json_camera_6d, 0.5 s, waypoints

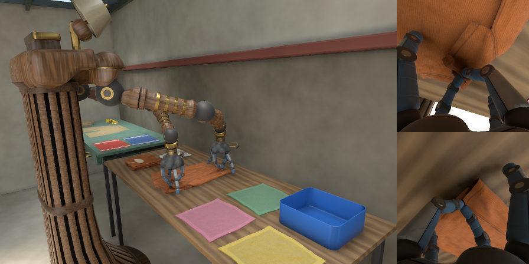R 149 235 1758, 3 98 21, -77 16 -61, 0, tips 0 -11 176, 116 0 177, 2 4 171, -125 0 174. L -143 295 1509, 3 98 22, 96 -9 28, 0, tips 0 10 176, 116 0 177, 0 -10 175, -115 0 177. Base. Camera 649, -4 -98 -22
{"right": {"position": [0.149, 0.235, 1.758], "rotation": [0.631, 0.146, -0.762, -0.775, 0.162, -0.611], "gripper": 0.000, "thumb": [0.000, -0.011, 0.176], "index": [0.116, 0.000, 0.177], "middle": [0.002, 0.004, 0.171], "ring": [-0.125, 0.000, 0.174]}, "left": {"position": [-0.143, 0.295, 1.509], "rotation": [-0.292, -0.197, 0.936, 0.956, -0.094, 0.278], "gripper": 0.000, "thumb": [0.000, 0.010, 0.176], "index": [0.116, 0.000, 0.177], "middle": [0.000, -0.010, 0.175], "ring": [-0.115, 0.000, 0.177]}, "base": [0.000, 0.000, 0.000]}

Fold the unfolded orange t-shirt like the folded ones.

{"right": {"position": [0.150, 0.238, 1.758], "rotation": [0.630, 0.146, -0.763, -0.776, 0.161, -0.610], "gripper": 0.000, "thumb": [0.000, 0.003, 0.167], "index": [0.115, 0.000, 0.177], "middle": [0.000, -0.010, 0.162], "ring": [-0.129, 0.000, 0.170]}, "left": {"position": [-0.133, 0.299, 1.497], "rotation": [-0.292, -0.197, 0.936, 0.956, -0.096, 0.278], "gripper": 0.000, "thumb": [0.000, -0.004, 0.166], "index": [0.116, 0.000, 0.177], "middle": [0.000, 0.012, 0.160], "ring": [-0.116, 0.000, 0.177]}, "base": [0.000, 0.000, 0.000]}
